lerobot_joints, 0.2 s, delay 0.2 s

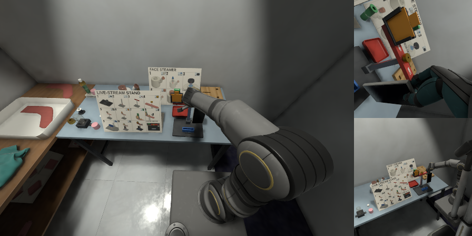R joints -19 -2 3 120 -52 43 50, 463 52 1070, 2 -39 -92, 100 -3 3, 4, tips 13 29 105, 21 45 106, 5 46 105. Torso joints 578. Base. Head 2 52. Camera 15 162 1543, 62 2 -78, 4 -100 0
{"j1.pos": -18.5, "j2.pos": -1.7, "j3.pos": 3.0, "j4.pos": 119.8, "j5.pos": -51.8, "j6.pos": 42.9, "j7.pos": 49.6, "grip.pos": 5, "thumb_x.pos": 13.2, "thumb_y.pos": 28.8, "thumb_z.pos": 104.9, "index_x.pos": 21.0, "index_y.pos": 44.7, "index_z.pos": 105.5, "middle_x.pos": 4.8, "middle_y.pos": 46.3, "middle_z.pos": 105.2, "t1.pos": 577.6, "forward.pos": 0.0, "left.pos": 0.0, "turn_left.pos": 0.0, "pan.pos": 2.3, "tilt.pos": 51.6}

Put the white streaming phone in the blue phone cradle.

{"j1.pos": -23.4, "j2.pos": 9.9, "j3.pos": 6.7, "j4.pos": 119.1, "j5.pos": -63.1, "j6.pos": 43.8, "j7.pos": 69.8, "grip.pos": 0, "thumb_x.pos": 15.3, "thumb_y.pos": 40.6, "thumb_z.pos": 101.5, "index_x.pos": 17.7, "index_y.pos": 36.3, "index_z.pos": 101.9, "middle_x.pos": 4.6, "middle_y.pos": 42.5, "middle_z.pos": 103.3, "t1.pos": 577.7, "forward.pos": -0.1, "left.pos": 0.0, "turn_left.pos": 0.0, "pan.pos": 2.1, "tilt.pos": 51.4}
